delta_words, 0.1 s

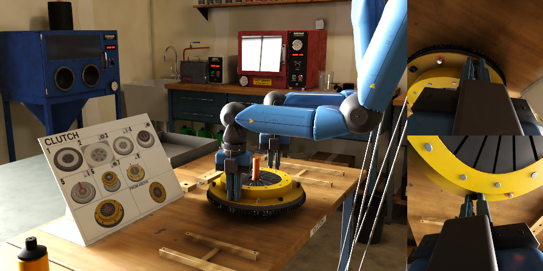R 225 442 1375, 0 100 0, -99 0 17, 11. L 79 440 1148, 0 100 0, -95 0 31, 11. Base. Camera 1343, 0 23 97, 100 1 0

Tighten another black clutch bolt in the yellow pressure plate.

R right 4 near 2 cw 30 close 11 L left 4 away 2 cw 29 close 11 B500500500
